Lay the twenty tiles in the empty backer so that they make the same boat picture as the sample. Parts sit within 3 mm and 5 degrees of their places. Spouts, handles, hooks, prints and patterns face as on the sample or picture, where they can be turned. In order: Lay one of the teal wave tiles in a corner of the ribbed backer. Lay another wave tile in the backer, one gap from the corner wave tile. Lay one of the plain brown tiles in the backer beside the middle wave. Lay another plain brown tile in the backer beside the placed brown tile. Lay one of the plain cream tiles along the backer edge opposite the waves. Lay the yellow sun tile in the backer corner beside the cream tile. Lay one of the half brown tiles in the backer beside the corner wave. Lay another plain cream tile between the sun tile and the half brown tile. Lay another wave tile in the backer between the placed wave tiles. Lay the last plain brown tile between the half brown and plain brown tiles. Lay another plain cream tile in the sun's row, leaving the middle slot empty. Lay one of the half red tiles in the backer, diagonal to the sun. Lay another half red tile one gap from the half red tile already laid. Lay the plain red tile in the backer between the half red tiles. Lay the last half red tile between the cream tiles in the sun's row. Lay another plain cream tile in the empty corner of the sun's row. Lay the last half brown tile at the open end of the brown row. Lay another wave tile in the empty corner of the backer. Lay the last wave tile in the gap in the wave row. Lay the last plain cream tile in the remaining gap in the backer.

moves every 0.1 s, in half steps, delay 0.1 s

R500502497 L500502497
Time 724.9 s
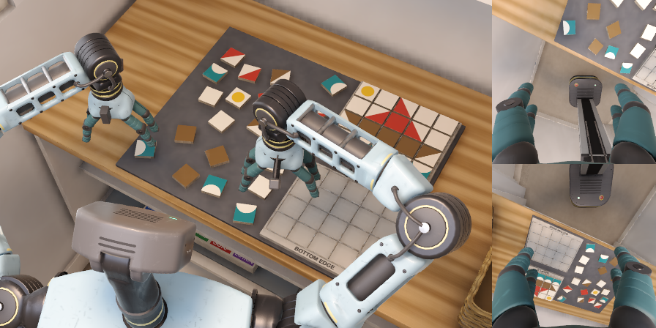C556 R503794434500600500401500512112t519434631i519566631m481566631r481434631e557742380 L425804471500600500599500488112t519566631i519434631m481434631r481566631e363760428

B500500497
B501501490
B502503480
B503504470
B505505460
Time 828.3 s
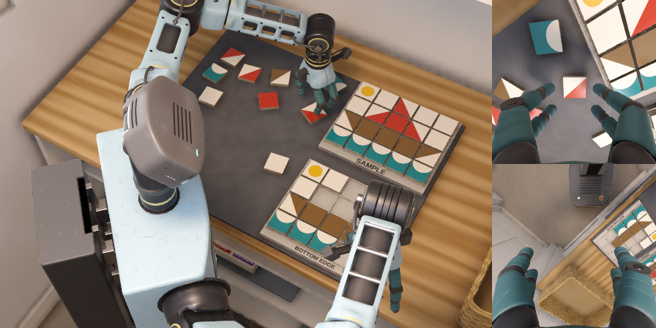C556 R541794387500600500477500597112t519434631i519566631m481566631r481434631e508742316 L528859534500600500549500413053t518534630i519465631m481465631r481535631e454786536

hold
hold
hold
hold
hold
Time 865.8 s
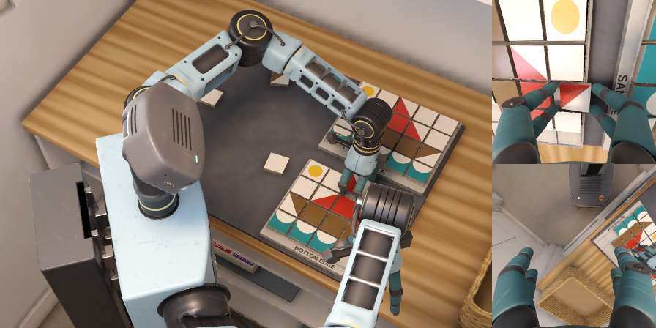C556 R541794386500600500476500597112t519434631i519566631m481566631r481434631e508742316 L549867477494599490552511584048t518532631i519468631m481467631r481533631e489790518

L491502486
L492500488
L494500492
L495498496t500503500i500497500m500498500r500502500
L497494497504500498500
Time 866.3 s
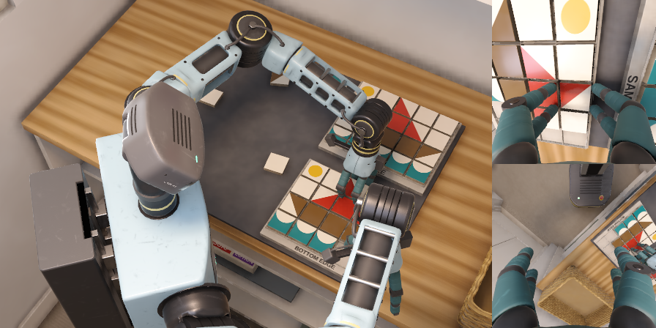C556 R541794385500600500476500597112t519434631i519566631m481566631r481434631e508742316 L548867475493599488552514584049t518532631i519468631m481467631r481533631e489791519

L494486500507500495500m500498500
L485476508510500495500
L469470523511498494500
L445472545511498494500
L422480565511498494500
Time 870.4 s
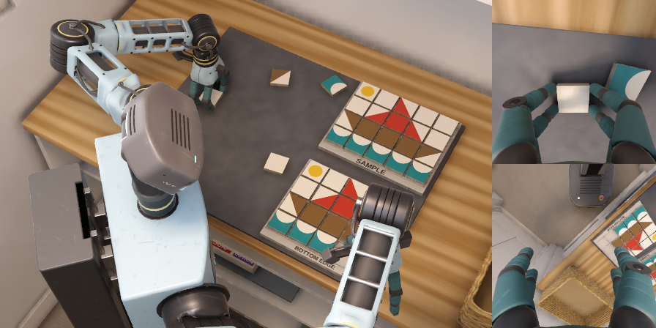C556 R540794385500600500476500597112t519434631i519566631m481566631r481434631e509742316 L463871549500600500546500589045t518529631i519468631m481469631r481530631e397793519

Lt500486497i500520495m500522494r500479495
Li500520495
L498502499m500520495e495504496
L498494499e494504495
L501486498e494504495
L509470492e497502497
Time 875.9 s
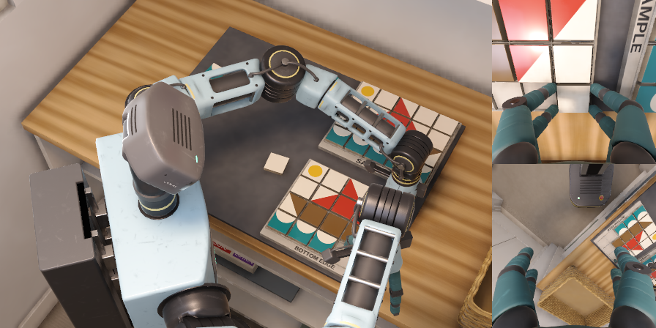C556 R541794385500600500476500597112t519434631i519566631m481566631r481434631e508742316 L570868461500600500553500585046t518530631i519468631m481468631r481531631e505793496

hold
Li500498500m500499500
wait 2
L497498500
L497492500
L497484503
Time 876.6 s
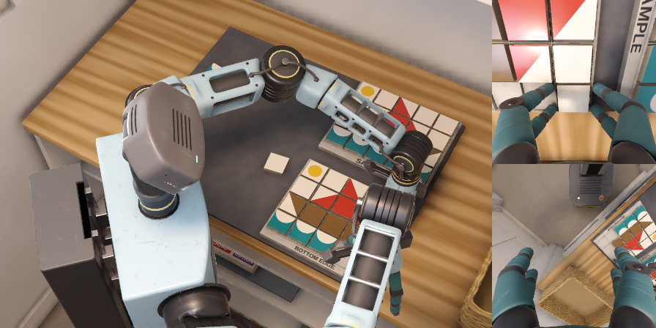C556 R541794385500600500476500597112t519434631i519566631m481566631r481434631e508742316 L570868461500600500553500585053t518534631i519464631m481465631r481534631e505793497

L490472515500498500500i500501500r500501500
L478466534500496500500t500501500
L459468562500492500500
L444474589500488500500e446470586
L428482615500486500500e426474597
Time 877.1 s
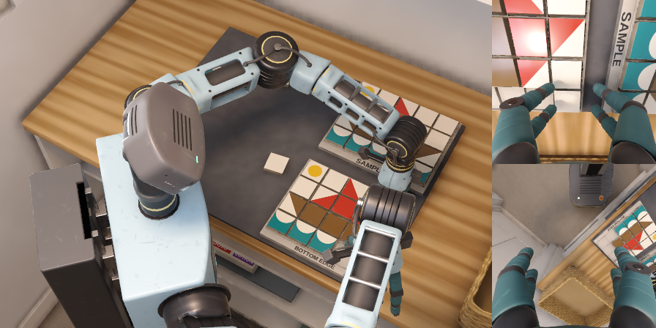C556 R541794385500600500476500597112t519434631i519566631m481566631r481434631e509742316 L566862468501600500550499586053t518534630i519465631m481465631r481535631e502790503

L418486630499486502500e410478600
L413490639499484502500
L410492642500484503500
L409496644502484501500
L409498644502486501500
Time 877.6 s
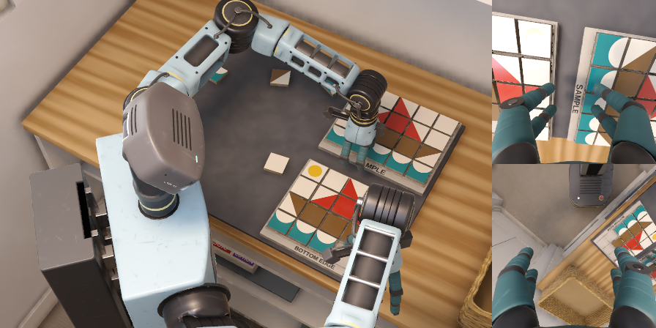C556 R541794386500600500476500597112t519434631i519566631m481566631r481434631e508743316 L548859496501600500540500592053t518535630i519465631m481465631r481535631e482785524

L409500644500486503500
L409502644500486503500
L409504644500484503500
L410504642502484501500
L410506642502484501500
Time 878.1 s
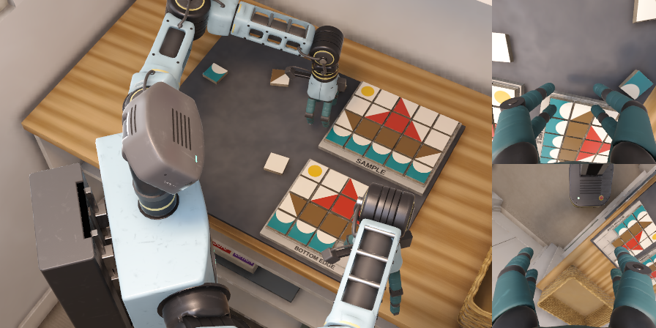C556 R541794386500600500476500597112t519434631i519566631m481566631r481434631e509743316 L531859524500600499531500595053t518535630i519465631m481465631r481535631e457786535

L412508641502486501500
L417512632502486501500
L426514618502486501500
L438518595502486501500
L454520571503488500500
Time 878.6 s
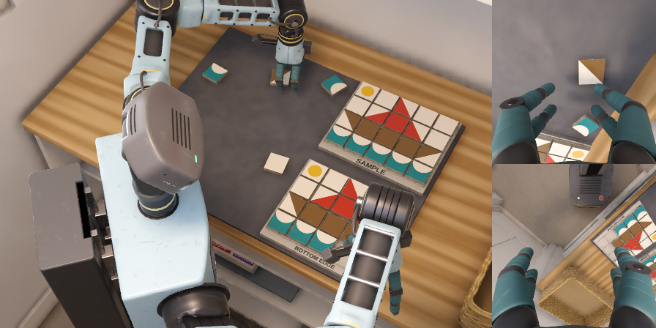C556 R541794386500600500476500597112t519434631i519566631m481566631r481434631e509743316 L513860553500600499521501598053t518535630i519465631m481465631r481535631e441788536

L472524544503492500500
L484526521503494500500
L495522506
L497518500
L498510499500500500500
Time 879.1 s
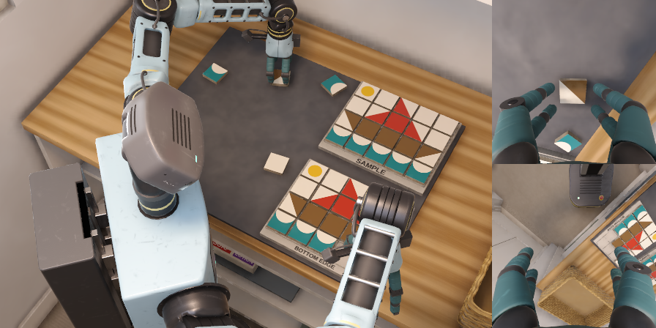C556 R541794386500600500476500597112t519434631i519566631m481566631r481434631e509743316 L507866563500600500514500599053t518535630i519465631m481465631r481535631e439789536

hold
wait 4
L500500497
L501500496
hold
hold
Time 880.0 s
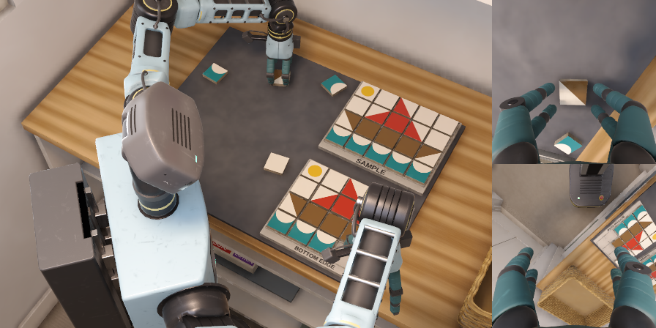C556 R541794386500600500476500597112t519434631i519566631m481566631r481434631e509743316 L508866563500600500514500599053t518535630i519465631m481465631r481535631e439789536

hold
L498514499500502500500
L500526497
L500530497500502500500
L498524499
L498516499
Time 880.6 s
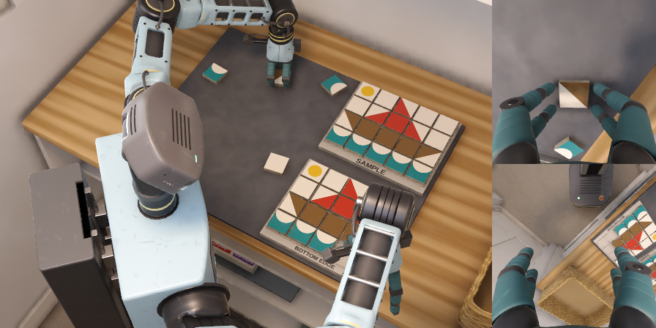C556 R541794386500600500476500597112t519434631i519566631m481566631r481434631e509743316 L508869563500600500515500599053t518535630i519465631m481465631r481535631e441790536

L498510499t500495500i500505500m500505500r500495500
hold
Li500505500m500505500r500495500
Lt500496500i500505500m500505500r500495500
Lt500500501i500505500m500505500r500495500
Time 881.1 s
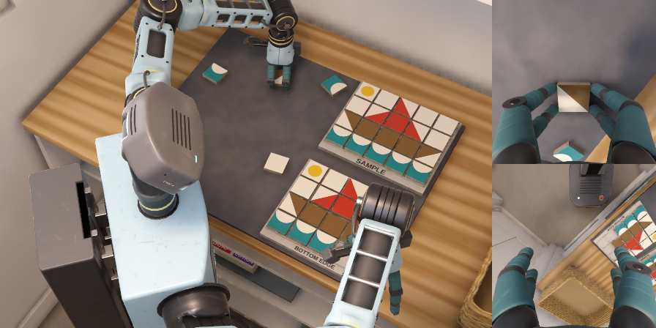C556 R541794386500600500476500597112t519434631i519566631m481566631r481434631e509743316 L508872563500600500515500599046t518531631i519469631m481469631r481531631e441790536

Lt500498500i500504499m500503499r500496499
Lt500493499i500511498m500511498r500489498
Lt500487497i500518495m500518495r500482495
Lt500487497i500520495m500520495r500480495
hold
L498500499
L498494499
L498484499
L502468489500502500500
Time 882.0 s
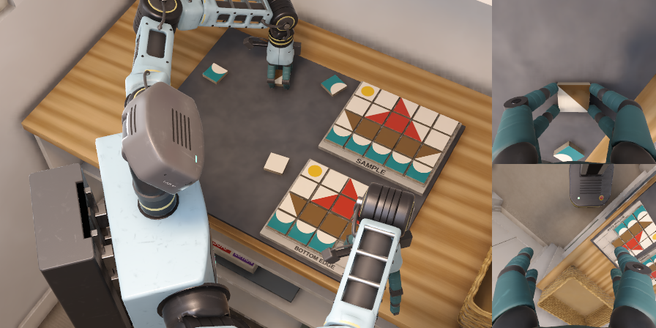C556 R541794386500600500476500597112t519434631i519566631m481566631r481434631e509743316 L508871563500600500515500599042t518528631i519471631m481471631r481529631e441790536

L507456474500504500500
L519452445500508500500
L530456417500510500500
L542462391500510500500e513488501
Re500494500 L550470373500510500500e528486501
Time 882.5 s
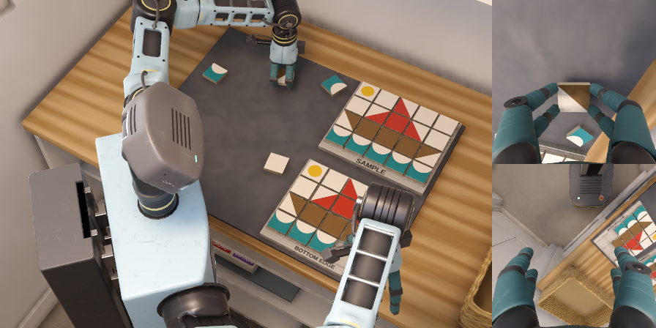C556 R541794386500600500476500597112t519434631i519566631m481566631r481434631e509743316 L510864557500600500519500598042t518528631i519471631m481471631r481529631e439789536

L552476362500512500500e541488501
L553484358500512500500e552492501
L553488358497512500500e565492496
L554490356497512500500e577488491
L554492356497512500500e587488486
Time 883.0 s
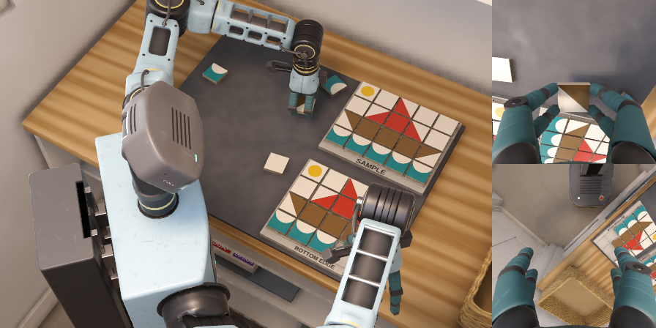C556 R541794386500600500476500597112t519434631i519566631m481566631r481434631e509742316 L521858529500600501527499596042t518528631i519471631m481471631r481529631e448787536

L553494355498512499500e596488478
L553498355498512499500e600490471
L553498355498512499500e606490460
L554500356498512499500e611494449
L554502356498512499500e608494440
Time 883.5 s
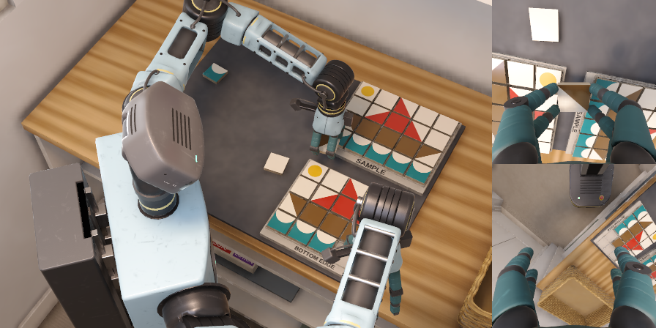C556 R541794386500600500476500597112t519434631i519566631m481566631r481434631e508742316 L534856496500600501536499593042t518528631i519471631m481471631r481529631e469784531

L554504356498510499500
L553506355497510500500
L553508355497512500500
L553510358498512499500
L549512368498512499500
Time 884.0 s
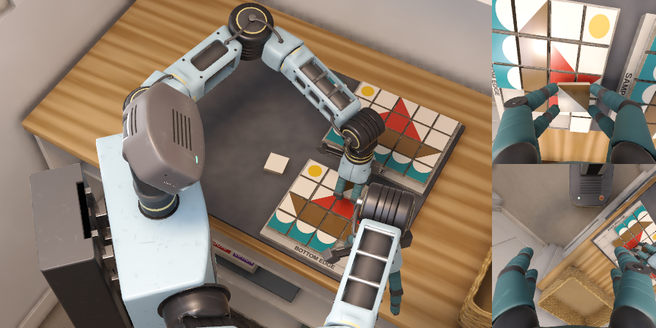C556 R541794386500600500476500597112t519434631i519566631m481566631r481434631e508742316 L546857465499600501544500590041t518528631i519471631m481471631r481529631e492784515

L543514381498512499500
L535518403498510499500
L526522427498508499500
L517524456498506499500
L507526480
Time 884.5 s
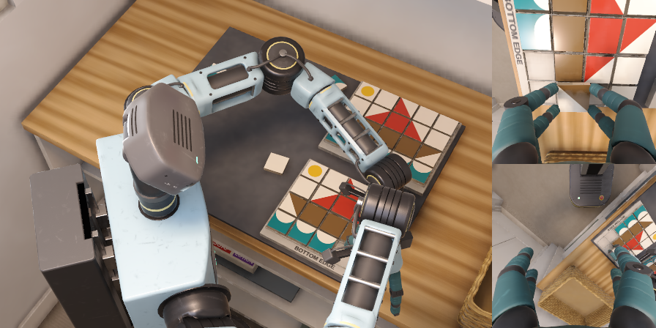C556 R541794385500600500476500597112t519434631i519566631m481566631r481434631e508742316 L555860443499600501550500586041t518528631i519471631m481471631r481529631e505788496

L501522496
L498516499
L499510502
hold
hold
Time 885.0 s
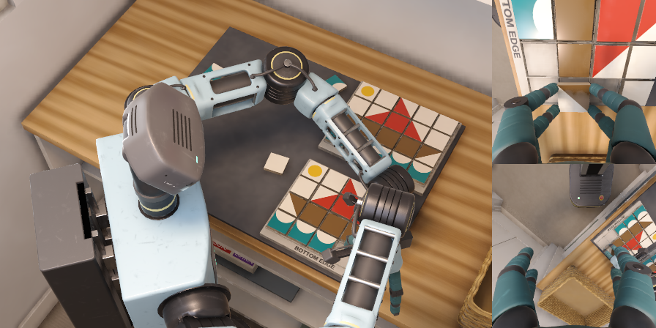C556 R541794385500600500476500597112t519434631i519566631m481566631r481434631e508742316 L556864439499600500552500585041t518528631i519471631m481471631r481529631e507790493

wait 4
L497502503
hold
hold
L497500500
hold
hold
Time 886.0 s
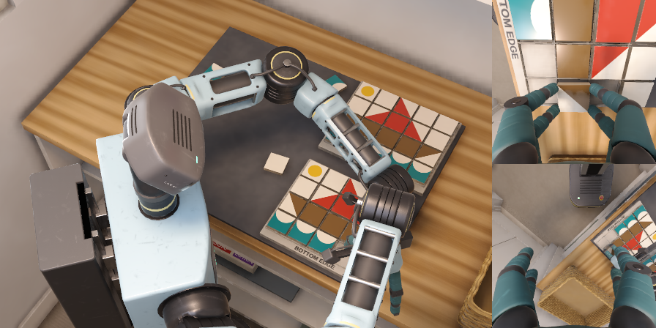C556 R541794385500600500476500597112t519434631i519566631m481566631r481434631e508743316 L556865439500600500552500585041t518528631i519471631m481471631r481529631e506790493

L498508499
L497516497500502500500
L497520497
L498518499
L500514500
L499510502t500491498i500515497m500515497r500486497
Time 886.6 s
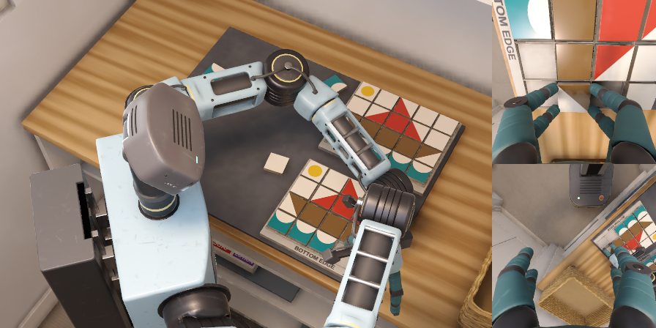C556 R541794385500600500476500597112t519434631i519566631m481566631r481434631e508742316 L556867439499600500553500585041t518528631i519471631m481471631r481529631e507792493

Lt500497499i500505499m500505499r500495499
Lt500501500i500499500m500499500r500501500
L497502500t500503500i500497500m500497500r500503500
Lt500505500i500495500m500495500r500505500
hold
